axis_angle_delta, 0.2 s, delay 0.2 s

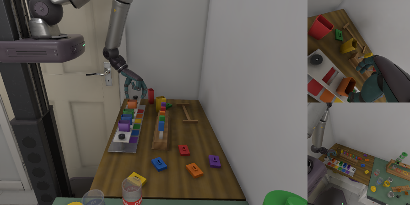R 386 54 116, -2 -31 -95, 100 -3 -1, 58, tips 15 10 125, 24 83 126, 7 83 125, -10 41 62, -22 41 55. Camera 438 -843 493, 4 91 -42, 100 -4 1

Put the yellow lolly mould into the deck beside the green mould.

position: 8.0 2.9 1.1; rotation: 0.61 0.10 0.78 28.0; gripper: 5.8; thumb: 0.1 0.0 0.0; index: 0.0 0.1 0.0; middle: 0.0 0.1 0.0; ring: 0.0 0.0 0.4; little: 0.1 -0.2 0.4
